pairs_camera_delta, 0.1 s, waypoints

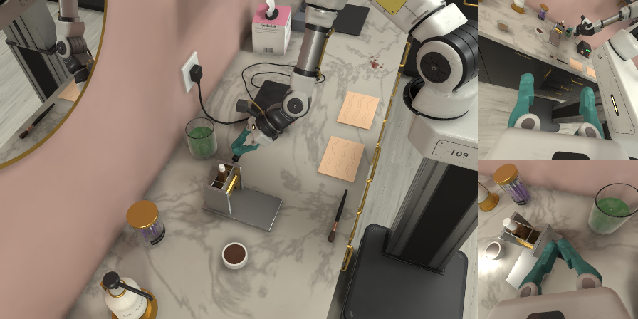R -5 -28 1058, -72 55 43, -22 -76 61, 0. L 544 184 608, -72 -13 68, 42 -86 28, 72. Camera 938, -6 -61 -79

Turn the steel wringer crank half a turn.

R: position x=+4 y=+6 z=+4 rotation rx=-0.1 ry=+0.5 rz=+0.6 | L: position x=-1 y=+0 z=+0
